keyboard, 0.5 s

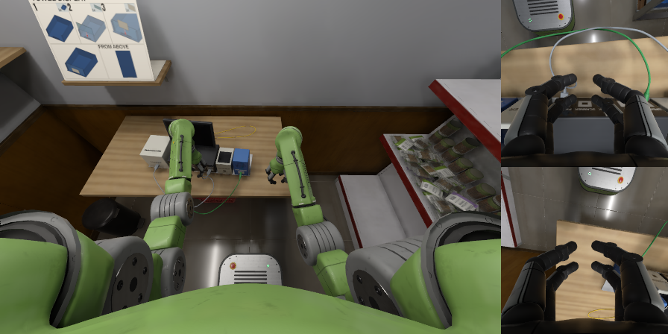R 123 660 360, 0 100 0, -98 0 -18, 21, tips 18 -18 146, 18 19 147, -18 18 146, -18 -18 146. L -270 710 418, -3 99 -15, -99 -2 12, 23, tips 19 19 146, 18 -19 147, -18 -20 146, -18 20 147. Base. Camera 808, 0 85 53, 100 0 0

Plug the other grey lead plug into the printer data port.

R> x1 L> d41 f10 w3
